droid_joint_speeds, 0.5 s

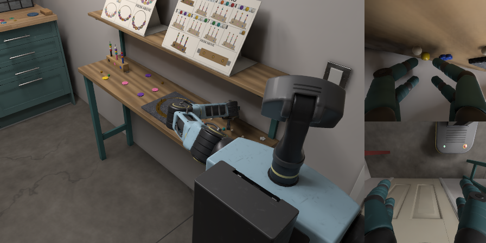R joints 66 110 -29 136 124 -109 -54, 251 -350 1072, 0 0 -100, 0 100 0, 112, tips 19 -66 131, 19 66 131, -19 66 131, -19 -66 131. L joints 53 68 -69 78 -156 46 169, 607 577 835, 63 51 -59, -63 77 0, 23, tips 19 19 131, 19 -19 131, -19 -19 131, -19 19 131. Torso joints 636. Base. Camera -462 -204 1706, 56 59 -58, 73 -69 1

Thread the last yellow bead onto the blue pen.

[0.00, 0.00, 0.00, 0.00, 0.00, 0.00, 0.00, 0.00, 0.000, 0.000, 0.000, 0.000, 0.000, 0.000, 0.000, 0.000, 0.000, 0.000, 0.000, 0.000, -0.01, -0.01, 0.00, -0.02, -0.01, -0.01, 0.01, 0.85, 0.000, -0.008, 0.000, 0.000, 0.010, 0.000, 0.000, 0.009, 0.000, 0.000, -0.010, 0.000, 0.000, 0.000, 0.000, 0.000]
